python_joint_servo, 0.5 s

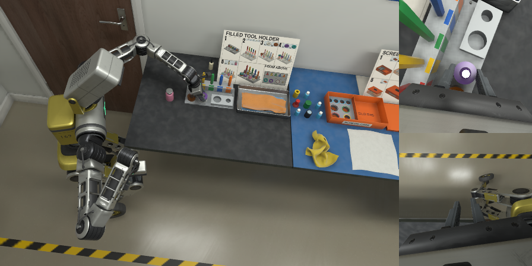R joints 113 95 -74 141 121 -115 -33, 208 -326 182, 0 0 -100, -100 7 0, 25. L joints 93 31 -100 77 -102 64 43, 615 156 43, 41 -5 -91, -14 -99 -1, 48. Torso joints 304. Base. Camera 317 -815 1387, 15 48 -87, 98 -20 6
right.servo_j([1.977, 1.664, -1.291, 2.468, 2.120, -2.007, -0.580])
right.gripper.move(0.025)
left.servo_j([1.627, 0.537, -1.748, 1.346, -1.786, 1.110, 0.748])
left.gripper.move(0.048)
torso.move(0.304)
base.move(0.000, 0.000, 0.000)

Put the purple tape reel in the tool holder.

left.servo_j([1.620, 0.536, -1.751, 1.345, -1.791, 1.103, 0.751])
left.gripper.move(0.038)
